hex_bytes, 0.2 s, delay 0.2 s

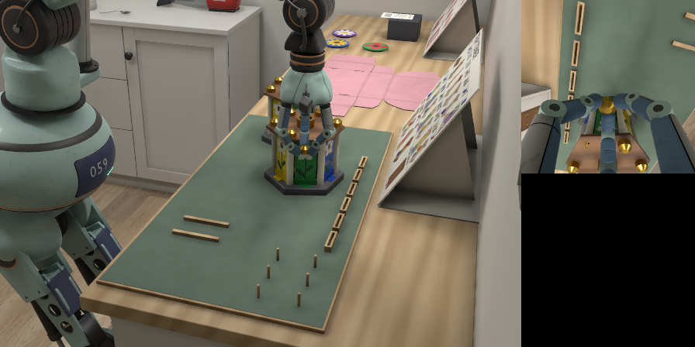R 80 487 1033, 0 100 -1, -82 0 57, 16, tips 0 -17 146, 14 8 146, -14 8 146. Base. Camera 634, 0 46 89, 100 0 0

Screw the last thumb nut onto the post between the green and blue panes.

66E8057CD7EA80274AFD5800800800800800800800800800800800800
